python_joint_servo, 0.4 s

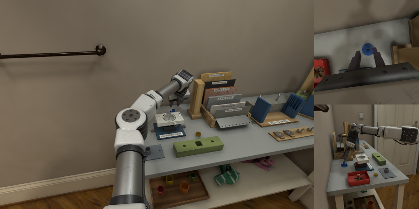R joints 14 97 91 52 104 79 -56, 849 -457 879, 42 -9 -90, -20 -98 1, 35. Torso joints 526. Camera 250 -40 1339, 75 -38 -54, -45 -89 0
arm.servo_j([0.249, 1.700, 1.587, 0.903, 1.822, 1.375, -0.983])
arm.gripper.move(0.035)
torso.move(0.526)

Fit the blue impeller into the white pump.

arm.servo_j([0.271, 1.659, 1.605, 0.852, 1.840, 1.330, -0.966])
arm.gripper.move(0.030)
